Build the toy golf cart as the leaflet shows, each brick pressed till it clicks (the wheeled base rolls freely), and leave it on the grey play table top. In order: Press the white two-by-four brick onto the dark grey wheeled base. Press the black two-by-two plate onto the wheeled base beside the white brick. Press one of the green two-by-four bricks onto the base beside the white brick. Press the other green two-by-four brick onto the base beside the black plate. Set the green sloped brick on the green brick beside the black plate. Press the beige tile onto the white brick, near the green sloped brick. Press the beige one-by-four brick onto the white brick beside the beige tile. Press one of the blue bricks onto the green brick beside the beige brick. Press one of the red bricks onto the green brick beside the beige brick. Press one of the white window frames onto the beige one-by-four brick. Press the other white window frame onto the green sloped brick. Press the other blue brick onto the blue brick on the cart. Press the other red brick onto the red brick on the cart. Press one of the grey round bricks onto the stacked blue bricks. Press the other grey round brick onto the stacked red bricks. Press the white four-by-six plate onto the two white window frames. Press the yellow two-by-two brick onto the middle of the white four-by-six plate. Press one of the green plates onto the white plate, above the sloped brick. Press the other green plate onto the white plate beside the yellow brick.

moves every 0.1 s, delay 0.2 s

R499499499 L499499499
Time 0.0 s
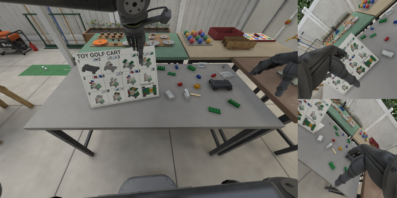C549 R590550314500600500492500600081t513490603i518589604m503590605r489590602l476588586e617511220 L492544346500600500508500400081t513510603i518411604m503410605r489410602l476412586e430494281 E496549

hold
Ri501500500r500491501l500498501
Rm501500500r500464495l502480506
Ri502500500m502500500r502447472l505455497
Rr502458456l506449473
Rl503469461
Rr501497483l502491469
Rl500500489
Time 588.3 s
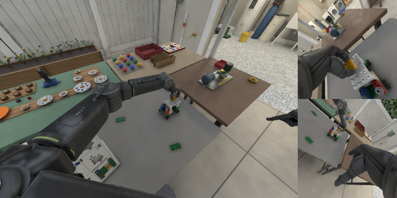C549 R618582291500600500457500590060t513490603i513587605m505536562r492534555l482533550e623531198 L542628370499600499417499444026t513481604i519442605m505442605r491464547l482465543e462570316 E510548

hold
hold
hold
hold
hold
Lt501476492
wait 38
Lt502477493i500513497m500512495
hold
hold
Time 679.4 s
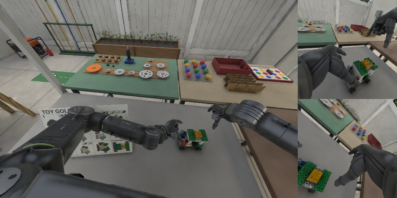C549 R578611320499600498515502599061t513489603i513589604m506536562r492533555l482533550e626573241 L538620309576565489485500401061t513510603i513411604m506464562r492466555l482467550e428589306 E510548

L494494499
hold
L499499499
hold
hold
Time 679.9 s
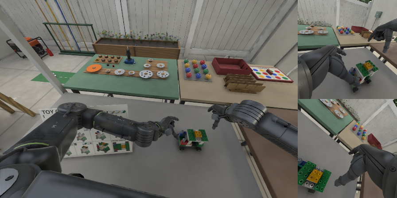C549 R578611320499600498515502599061t513489603i513589604m506536562r492533555l482533550e626573241 L535617309576565489485500401061t513510603i513411604m506464562r492466555l482467550e425587306 E510548

hold
hold
hold
hold
hold
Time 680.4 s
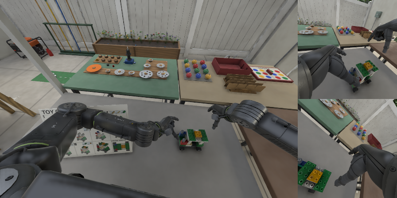C549 R578611320499600498515502599061t513489603i513589604m506536562r492533555l482533550e626573241 L535617309576564489485500401061t513510603i513411604m506464562r492466555l482467550e425587306 E510548

hold
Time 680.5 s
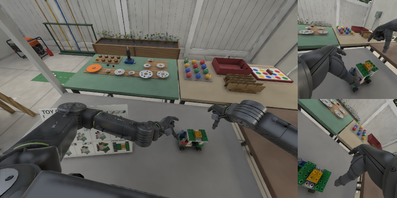C549 R578611320499600498515502599061t513489603i513589604m506536562r492533555l482533550e626573241 L535617309576564489485500401061t513510603i513411604m506464562r492466555l482467550e425587306 E510548

hold
hold
hold
hold
hold
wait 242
done
